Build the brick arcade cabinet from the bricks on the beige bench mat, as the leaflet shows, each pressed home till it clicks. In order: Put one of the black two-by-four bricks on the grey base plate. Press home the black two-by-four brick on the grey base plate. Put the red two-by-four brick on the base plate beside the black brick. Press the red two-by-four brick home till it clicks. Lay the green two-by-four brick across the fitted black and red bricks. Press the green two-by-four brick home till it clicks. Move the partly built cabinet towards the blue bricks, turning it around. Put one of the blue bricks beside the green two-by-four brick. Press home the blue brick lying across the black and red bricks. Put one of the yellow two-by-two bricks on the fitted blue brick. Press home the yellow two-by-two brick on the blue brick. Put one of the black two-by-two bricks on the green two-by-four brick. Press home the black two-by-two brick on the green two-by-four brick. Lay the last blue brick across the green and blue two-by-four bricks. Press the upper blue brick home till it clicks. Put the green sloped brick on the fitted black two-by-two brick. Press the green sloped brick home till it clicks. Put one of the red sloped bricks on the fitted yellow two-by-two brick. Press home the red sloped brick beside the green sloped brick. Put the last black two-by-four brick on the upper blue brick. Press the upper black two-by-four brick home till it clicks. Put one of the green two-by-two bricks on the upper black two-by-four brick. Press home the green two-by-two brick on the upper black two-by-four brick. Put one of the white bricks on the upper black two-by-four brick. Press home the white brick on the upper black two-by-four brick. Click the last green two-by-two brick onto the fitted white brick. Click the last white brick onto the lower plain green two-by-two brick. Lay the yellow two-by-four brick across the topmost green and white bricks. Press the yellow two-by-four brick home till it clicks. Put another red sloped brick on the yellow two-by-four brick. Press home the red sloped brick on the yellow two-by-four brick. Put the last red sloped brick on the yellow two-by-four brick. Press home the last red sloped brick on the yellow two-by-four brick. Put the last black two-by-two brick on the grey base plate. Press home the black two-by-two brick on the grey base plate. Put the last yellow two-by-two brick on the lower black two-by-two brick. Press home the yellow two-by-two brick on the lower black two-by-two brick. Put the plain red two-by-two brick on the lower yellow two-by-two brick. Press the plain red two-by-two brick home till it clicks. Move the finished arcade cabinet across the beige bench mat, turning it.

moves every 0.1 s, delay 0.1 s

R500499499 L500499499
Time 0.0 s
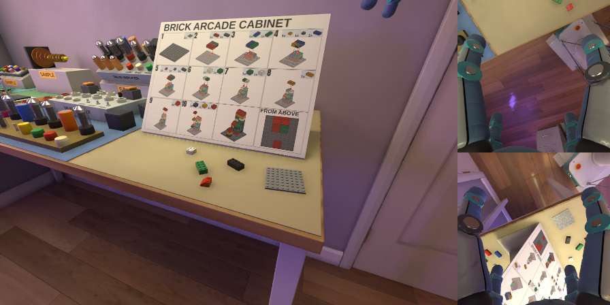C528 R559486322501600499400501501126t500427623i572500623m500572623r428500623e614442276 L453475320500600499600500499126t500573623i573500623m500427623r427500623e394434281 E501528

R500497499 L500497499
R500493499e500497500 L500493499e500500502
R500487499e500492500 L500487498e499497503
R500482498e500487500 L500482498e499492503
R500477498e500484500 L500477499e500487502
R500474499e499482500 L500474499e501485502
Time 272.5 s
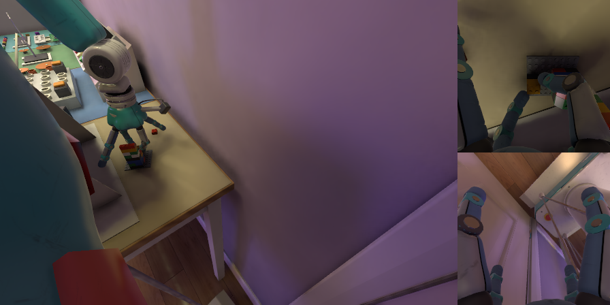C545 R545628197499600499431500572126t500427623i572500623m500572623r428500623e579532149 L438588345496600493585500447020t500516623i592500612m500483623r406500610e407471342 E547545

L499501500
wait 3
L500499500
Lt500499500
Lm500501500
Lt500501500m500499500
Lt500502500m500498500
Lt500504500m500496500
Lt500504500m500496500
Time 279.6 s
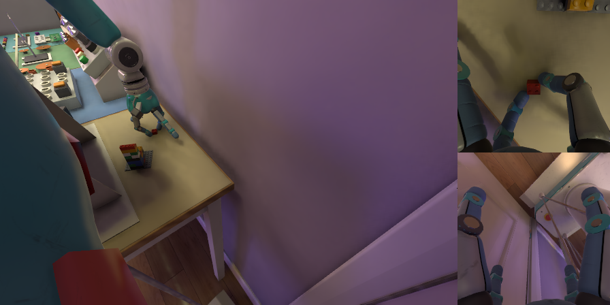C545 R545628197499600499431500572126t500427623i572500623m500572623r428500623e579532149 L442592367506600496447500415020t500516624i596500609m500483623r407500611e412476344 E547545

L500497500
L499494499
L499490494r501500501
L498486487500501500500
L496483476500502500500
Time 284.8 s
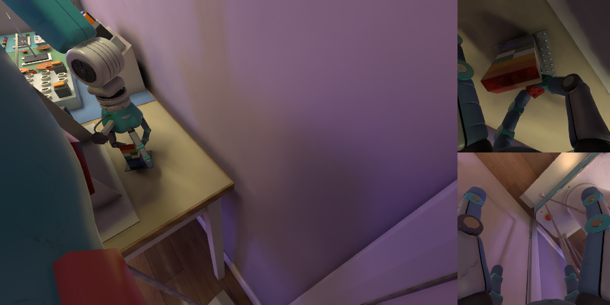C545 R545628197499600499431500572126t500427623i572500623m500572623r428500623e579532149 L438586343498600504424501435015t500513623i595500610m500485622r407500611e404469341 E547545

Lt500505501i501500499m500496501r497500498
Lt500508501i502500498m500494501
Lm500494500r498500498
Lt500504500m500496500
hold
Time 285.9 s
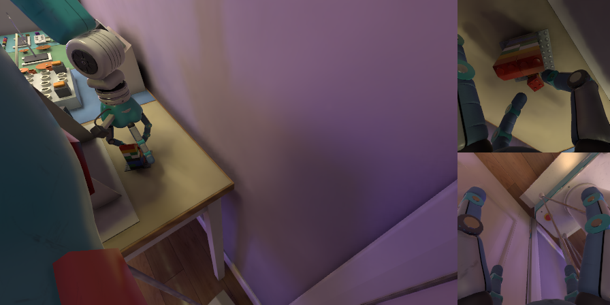C545 R545628197499600499431500572126t500427623i572500623m500572623r428500623e579532149 L439582345496600500429497430030t500522623i594500610m500479623r404500608e405466342 E547545

L508497512496492501500
L504500506497495501500
hold
L500499500500499500500
hold
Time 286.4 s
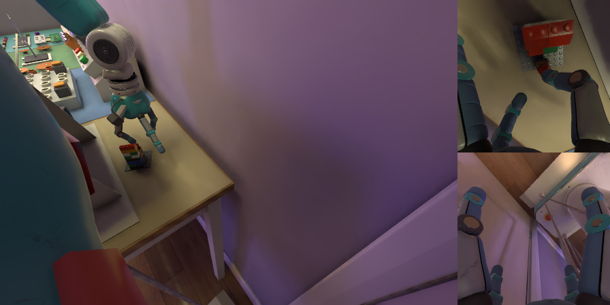C545 R545628197499600499431500572126t500427623i572500623m500572623r428500623e579532149 L441582348496600495435493424030t500522623i594500610m500479623r404500608e408466343 E547545

hold
L499501500
L499503501
L499505501
L500504500
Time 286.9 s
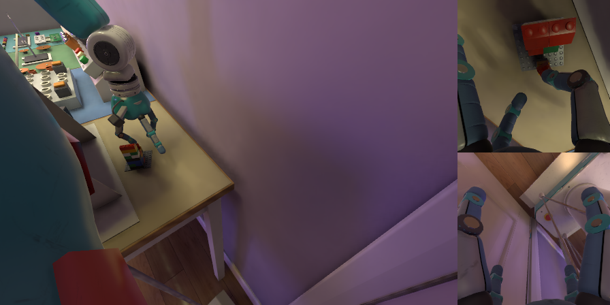C545 R545628197499600499431500572126t500427623i572500623m500572623r428500623e579532149 L441584348496600495436493424030t500522623i594500610m500479623r404500608e408467343 E547545

L500502499
hold
hold
hold
L501501499500506500500t500502501
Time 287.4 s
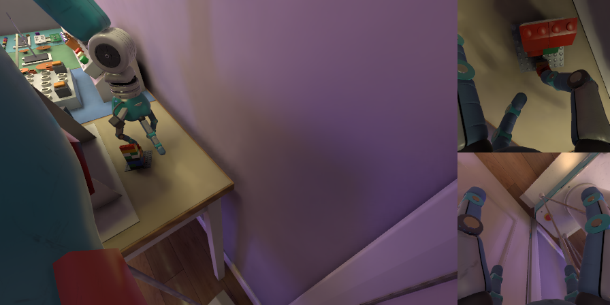C545 R545628197499600499431500572126t500427623i572500623m500572623r428500623e579532149 L441584348495600495436493424028t500521623i594500610m500479623r404500608e408468343 E547545

L502501499500511500500
L503501498500513499500
L503501498500514499500t500502501
L503501498500514499500
L503501498500514499500
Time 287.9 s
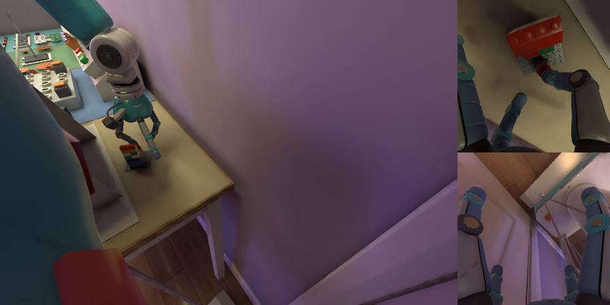C545 R545628197499600499431500572126t500427623i572500623m500572623r428500623e579532149 L442584347494600496420493441030t500522623i594500610m500479623r404500608e409468344 E547545

L502500498500513500500
L502499498501512500500
L501499499501508500500
L499499499
Lt500499500
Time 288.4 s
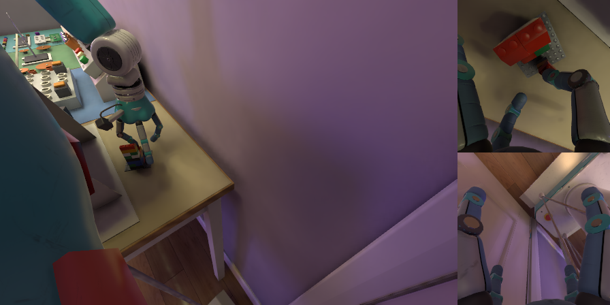C545 R545628197499600499431500572126t500427623i572500623m500572623r428500623e579532149 L443584347493600497411493455031t500523623i594500610m500479623r404500608e410468344 E547545

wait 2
L500500500
L500501500
L501501501
L502501501
L502501501500500499500
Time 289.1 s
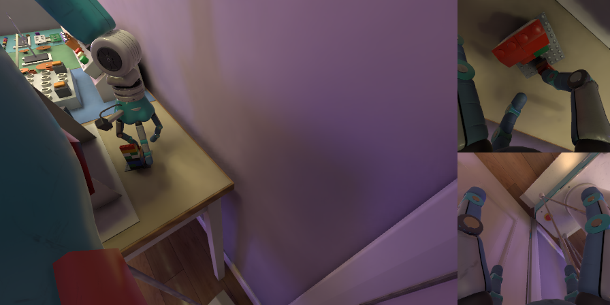C545 R545628197499600499431500572126t500427623i572500623m500572623r428500623e579532149 L443584347493600497411492455030t500522623i594500610m500479623r404500608e410469344 E547545

hold
hold
L502501500500505499500
L502501499500510499500t500498499
L502501498500511499500
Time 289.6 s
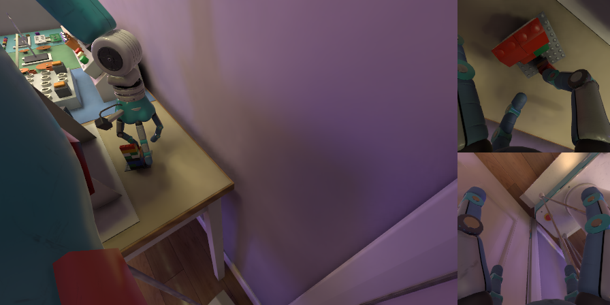C545 R545628197499600499431500572126t500427623i572500623m500572623r428500623e579532149 L443584347493600497408493461031t500523623i594500610m500479623r404500608e410469344 E547545

L503501498500511500500
L503500498500512500500t500498500
L503500498500511499500e504499502
L501500498500507499500
hold
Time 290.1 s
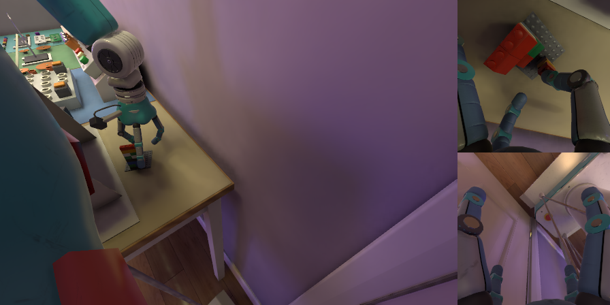C545 R545628197499600499431500572126t500427623i572500623m500572623r428500623e579532149 L444585346493600498403493479028t500520623i594500610m500479623r404500608e411469345 E547545

hold
Lt500501500
Lt500502501
Lt500503501
hold
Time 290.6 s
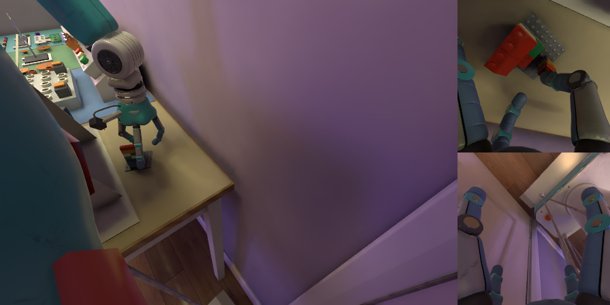C545 R545628197499600499431500572126t500427623i572500623m500572623r428500623e579532149 L444585345493600498402493479028t500520622i594500610m500479623r404500608e411469345 E547545

L499500500500500501500t500503501
L498500500t500503501
L498500500500500501500
L497500499500500502500
L497500499500500502500
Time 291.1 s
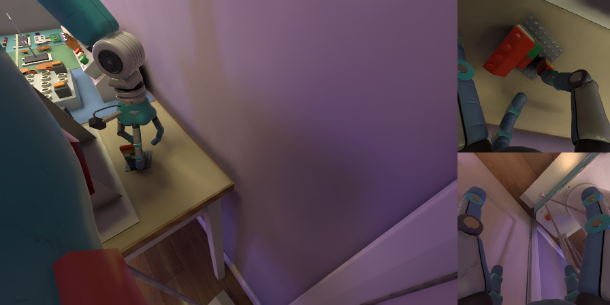C545 R545628197499600499431500572126t500427623i572500623m500572623r428500623e579532149 L443585345491600498403490479029t500521623i595500610m500479623r404500608e412469345 E547545

L498500499499500502500t500502501
L498500500
L499500500500500500500
hold
Lt500503501
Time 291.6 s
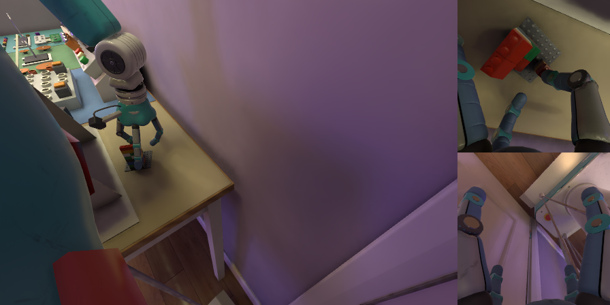C545 R545628197499600499431500572126t500427623i572500623m500572623r428500623e579532149 L443585345489599498403489479029t500521623i595500610m500479623r404500608e412469345 E547545

hold
L500500500
hold
L501500500
hold
L501500500
Lt500502501
hold
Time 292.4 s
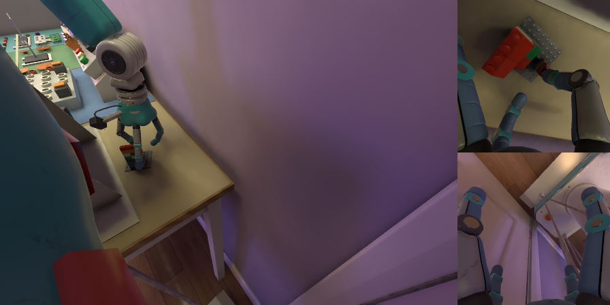C545 R545628197499600499431500572126t500427623i572500623m500572623r428500623e579532149 L443585345489599498403488479030t500522623i595500610m500479623r404500608e412469345 E547545

hold
L501501500i502500498
L502501500t500501501
L502501500
L502501500
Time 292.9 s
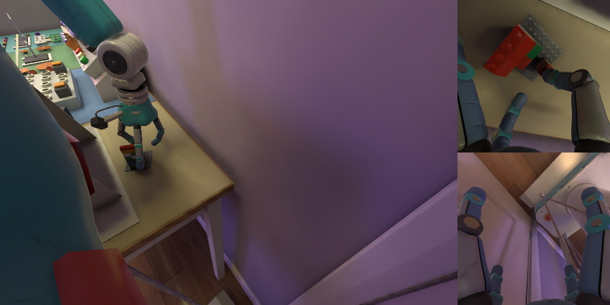C545 R545628197499600499431500572126t500427623i572500623m500572623r428500623e579532149 L444585346489599498403488479031t500523623i595500610m500479623r404500608e413469345 E547545

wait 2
Lt500499500
hold
L500502500t500498500
L500504500
L500506500t500498500
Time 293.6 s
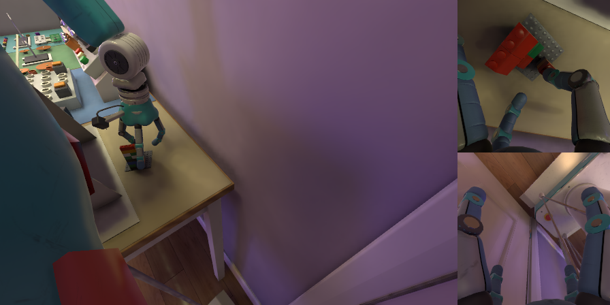C545 R545628197499600499431500572126t500427623i572500623m500572623r428500623e579532149 L444585346488599498403488479031t500523624i595500610m500479623r404500608e413470346 E547545

L499507499
L499509499t500499500
L500510499
L500511500
L501511500
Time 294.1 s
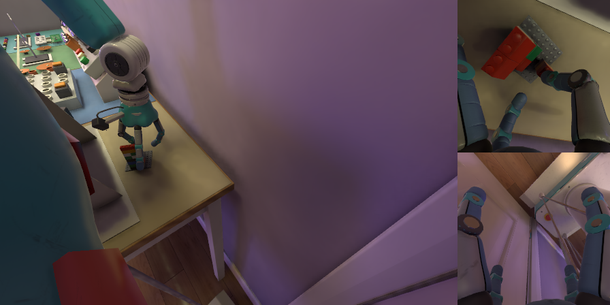C545 R545628197499600499431500572126t500427623i572500623m500572623r428500623e579532149 L443586346487599498403487479028t500520622i595500610m500479623r404500608e413470346 E547545

hold
Lt500502503
hold
L502509500
L507500501t500502504
L511489502500501497500
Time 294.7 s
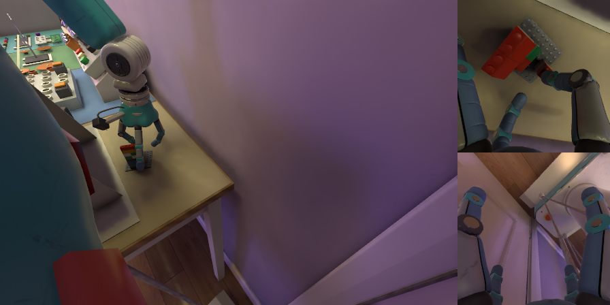C545 R545628197499600499431500572126t500427623i572500623m500572623r428500623e579532149 L444585346487599497403487479031t500523624i595500610m500479623r404500608e414470346 E547545

L507482499500507497500
L501479494500515497500t500499499
L496481491501523497500t500499498
L494482490500530498500
L495484489499532498500
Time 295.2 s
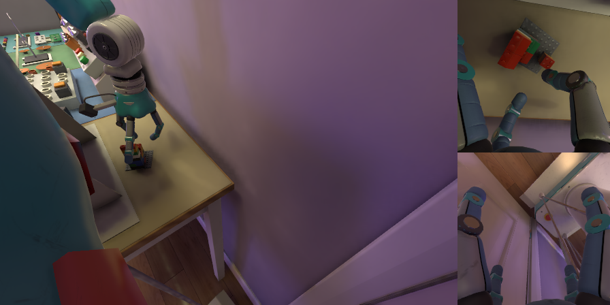C545 R545628197499600499431500572126t500427623i572500623m500572623r428500623e579532149 L445576343491600501401491512029t500522624i595500610m500479623r404500608e409463343 E547545

L495485489499532497500
L495487489499532497500
L494489489499532498500
L495490489499533498500
L495492490498532498500
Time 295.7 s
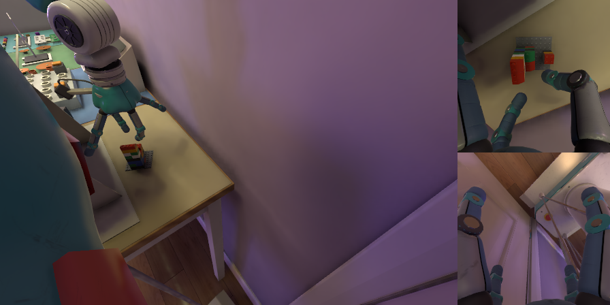C545 R545628197499600499431500572126t500427623i572500623m500572623r428500623e579532149 L442570337497600503426496567029t500521623i595500610m500479623r404500608e403457339 E547545

L495494490498532499500
L496497491498532499500
L497502493498531499500
L497505495498526499500e505501503
L498504497499516500500
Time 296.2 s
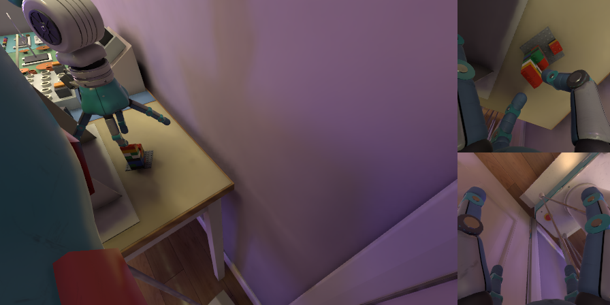C545 R545628197499600499431500572126t500427623i572500623m500572623r428500623e579532149 L440570332500600500474500596029t500521623i595500610m500479623r404500608e401455338 E547545

L500501500
hold
hold
L500508500500501500500
L501517500500503500500
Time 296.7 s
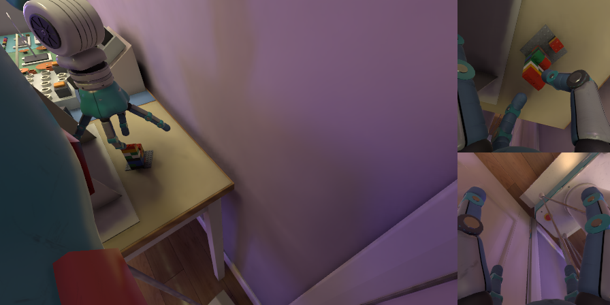C545 R545628197499600499431500572126t500427623i572500623m500572623r428500623e579532149 L440571332500600500479500598029t500521623i595500610m500479623r404500608e403456339 E547545

L501518501
L500515501500501500500
L500510499
L500506499
hold
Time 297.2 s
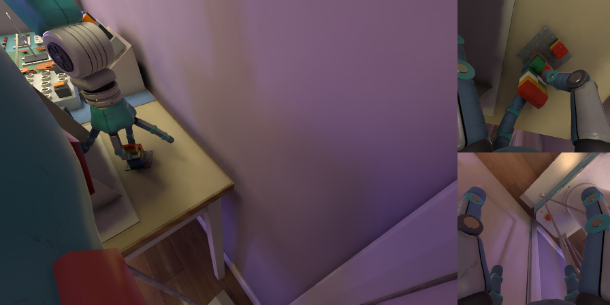C545 R545628197499600499431500572126t500427623i572500623m500572623r428500623e579532149 L441579332500600500482500598029t500521623i595500610m500479623r404500608e407462342 E547545

hold
hold
L499499500t500491500m500508500
Lt500494499m500505499
Lt500493497i500500499m500510496r502500502
Lt500495500i502500498m500505500r500500501
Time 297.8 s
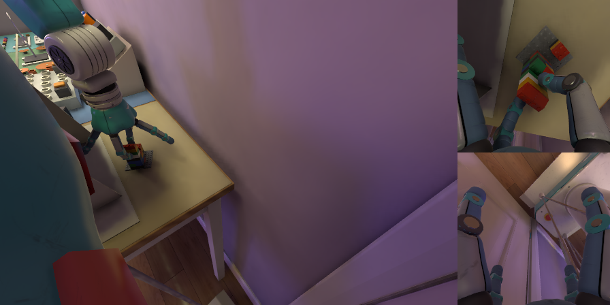C545 R545628197499600499431500572126t500427623i572500623m500572623r428500623e579532149 L440579333500600500482500598017t500515622i594500610m500484622r404500608e407462342 E547545

Li502500498m500502501
Lt500501501m500498501
Lt500496496i501500499m500508495r502500501
Lt500490492i498500501m500517489r503500503
Lt500487491i496500503m500519488r505500504
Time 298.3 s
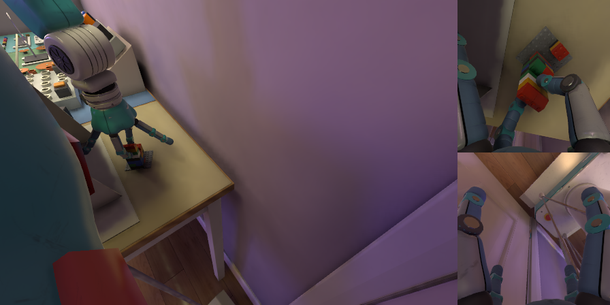C545 R545628197499600499431500572126t500427623i572500623m500572623r428500623e579532149 L440579333500600500482500598011t500512622i592500612m500488621r407500612e407462342 E547545

Lt500489493i495500504m500516490r505500504
L500498500t500488494i497500503m500517491r505500504
L500496500i498500501r505500504
L500492500i498500501
L500489499t500488493i497500502
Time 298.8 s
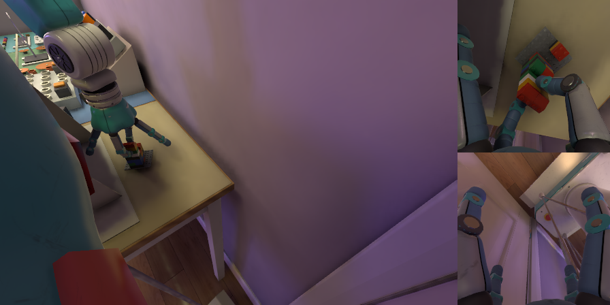C545 R545628197499600499431500572126t500427623i572500623m500572623r428500623e579532149 L441578333500600500482500598010t500512622i585500617m500488621r414500617e406461342 E547545

L500490499i495500503m500517490
hold
hold
hold
L504489504
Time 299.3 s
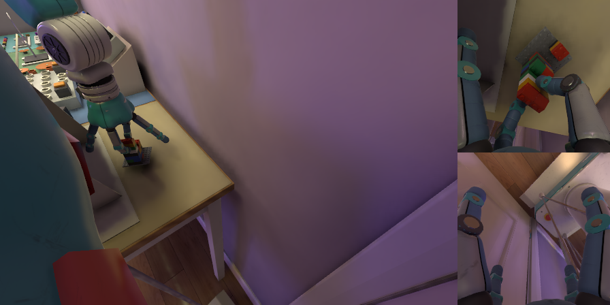C545 R545628197499600499431500572126t500427623i572500623m500572623r428500623e579532149 L441576332500600500482500598010t500512622i581500620m500488621r415500617e405459341 E547545

L509478508
L511467513501500500500i498500501
L510459517
L506453520501500501500
L501451522
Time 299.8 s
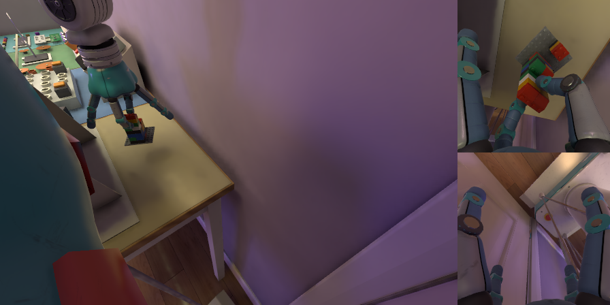C545 R545628197499600499431500572126t500427623i572500623m500572623r428500623e579532149 L445557341499600501481498598010t500512622i579500621m500488621r415500617e399449335 E547545

L495451522
L490452522
L485453522500500501500
L481455521e479495473
L476456521500500501500
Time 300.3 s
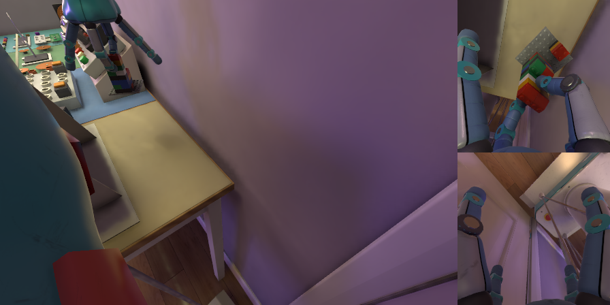C545 R545628197499600499431500572126t500427623i572500623m500572623r428500623e579532149 L439532353498600502481498598010t500512622i579500621m500488621r415500617e386441320 E547545

L472458520499500501500
L468461519498499501500
L465463518498497501500
L461466516498494501500
L458469513498491501500
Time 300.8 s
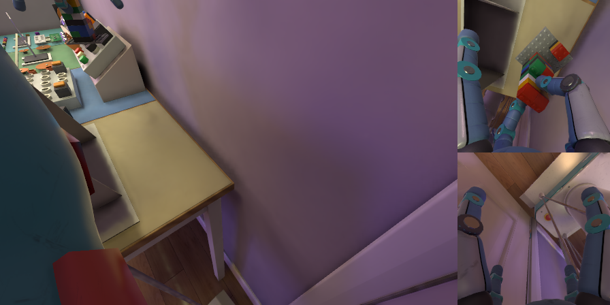C545 R545628197499600499431500572126t500427623i572500623m500572623r428500623e579532149 L421511363497600499477501597010t500512622i579500621m500488621r415500617e379440308 E547545

L454473510497487501500e492502485
L452478507497485501500
L453485503497484502500
L456491498497482503500
L460496493497482502500
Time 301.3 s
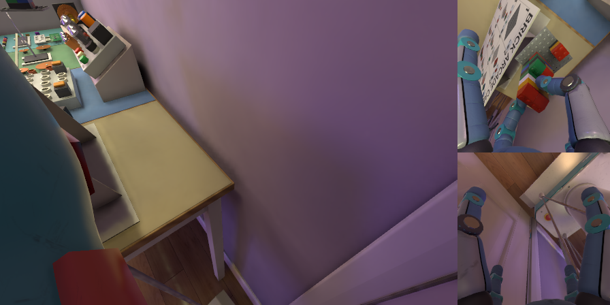C545 R545628197499600499431500572126t500427623i572500623m500572623r428500623e579532149 L396501365496600492450505587010t500512622i579500621m500488621r415500617e376440301 E547545

L463499489497482502500
L466502487497482503500
L469506485498482503500e496500488
L474509482498482503500e495502485
L478511479498482503500
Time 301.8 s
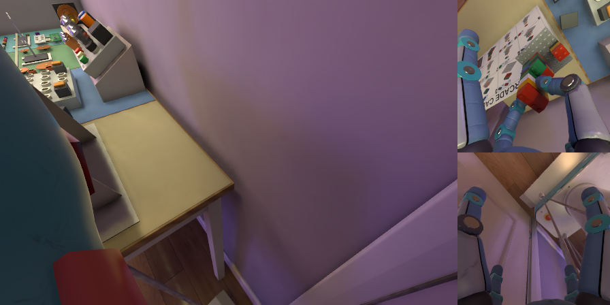C545 R545628197499600499431500572126t500427623i572500623m500572623r428500623e579532149 L378504357496599486424506564010t500512622i579500621m500488621r415500617e374439294 E547545

L481513476498482503500
L483514475498482503500
L487517473498482504500e506478489
L492519470498482504500e516460496
L495520467499482504500e522458502
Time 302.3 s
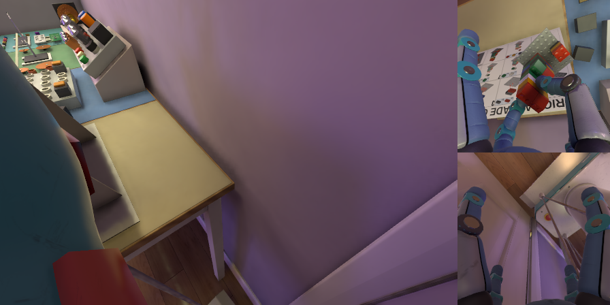C545 R545628197499600499431500572126t500427623i572500623m500572623r428500623e579532149 L370513342495598481406502534010t500512622i579500621m500488621r415500617e376430287 E547545

L497520466500482503500e521467505
L499521464500481503500e519474507
L501523463500481504500e516481507
L506524460500482504500e513487506
L510524459501483503500e513489509
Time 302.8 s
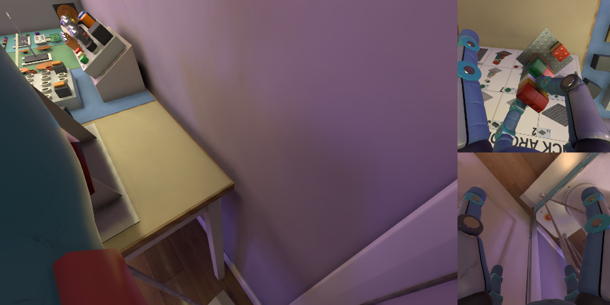C545 R545628197499600499431500572126t500427623i572500623m500572623r428500623e579532149 L371526322496598479400496500010t500512622i579500621m500488621r415500617e386417290 E547545

L512525458502482503500e512491514
L513526457503482503500e509497516
L516527457504483503500e506502520
L517527457504484503500e505509530
L519527459505485502500
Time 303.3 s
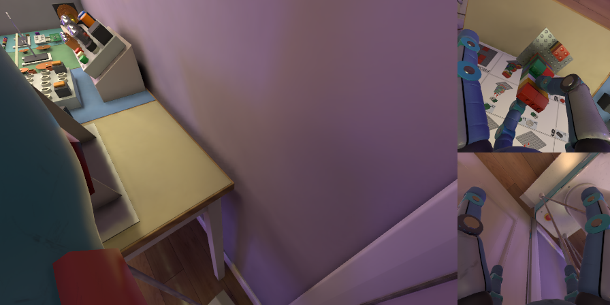C545 R545628197499600499431500572126t500427623i572500623m500572623r428500623e579532149 L379541299496599483406491468010t500512622i579500621m500488621r415500617e390417301 E547545

L520528460505485501500e505534552
L521529460505484501500e496549545
L518530461505485502500
L516531462505486501500
L515533464505487501500
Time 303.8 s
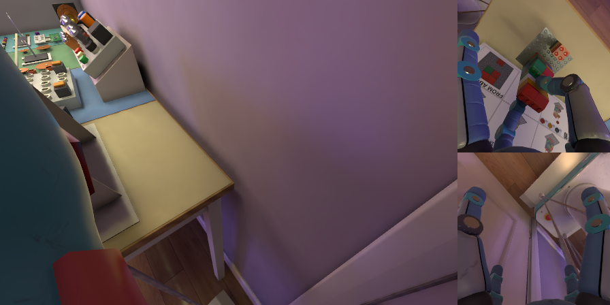C545 R545628197499600499431500572126t500427623i572500623m500572623r428500623e579532149 L389557278498600491419493442010t500512622i579500621m500488621r415500617e387444323 E547545

L512534470505489501500
L508533476504491500500
L504528483503494500500
L500520489
L499511495501500500500
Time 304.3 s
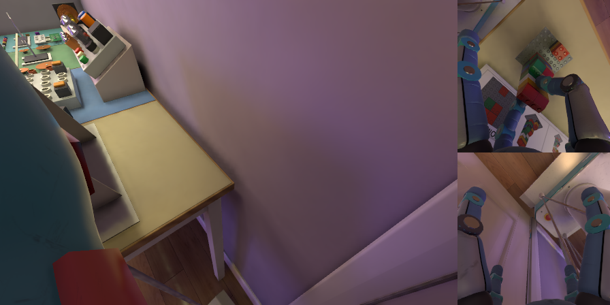C545 R545628197499600499431500572126t500427623i572500623m500572623r428500623e579532149 L393573266498600497428497431010t500512622i579500621m500488621r415500617e384476324 E547545

hold
hold
hold
hold
L500501500
L500503500499500499500
